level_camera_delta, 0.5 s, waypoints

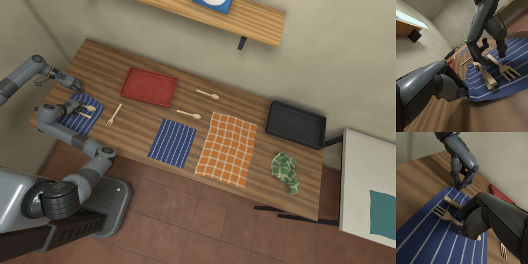R -588 1120 499, 0 100 0, 38 0 92, 20, tips 16 28 124, 25 66 125, 6 65 124, -13 40 66. L -595 1116 626, 37 92 -10, -89 38 26, 0, tips 16 -41 124, 24 -48 124, 6 -45 124, -14 -43 56. Base. Camera 1146, 11 94 33, 99 -11 0

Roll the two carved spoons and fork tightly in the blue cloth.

R500510500500500500498t500504500i500497500m500498500r500500500 L500500500t504474488i499514494m500510494r500501501 B500500500
